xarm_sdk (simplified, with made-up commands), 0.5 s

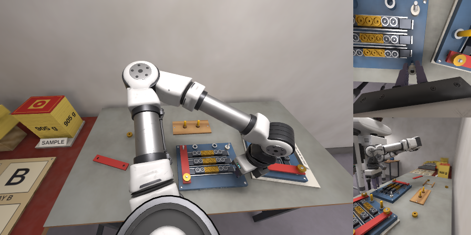R 416 -275 65, 7 1 -100, 19 -98 1, 18. Base. Camera 250 -12 552, 70 -11 -71, -15 -99 0
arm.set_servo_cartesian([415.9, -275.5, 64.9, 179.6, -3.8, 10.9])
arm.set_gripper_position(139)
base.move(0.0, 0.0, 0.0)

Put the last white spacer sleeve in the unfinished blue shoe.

arm.set_servo_cartesian([415.9, -275.5, 56.8, 179.6, -4.0, 10.6])
arm.set_gripper_position(93)
